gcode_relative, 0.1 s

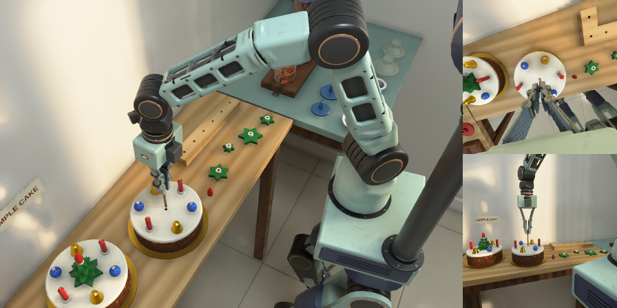R 478 144 166, 6 0 -100, -22 -97 -1, 5. Camera 130 708 1018, 20 -63 -75, -95 -31 1

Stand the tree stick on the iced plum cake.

G91 G1 X-0.1 Y-0.3 Z-1.0 A0.0 B0.0 C0.0 S0.0
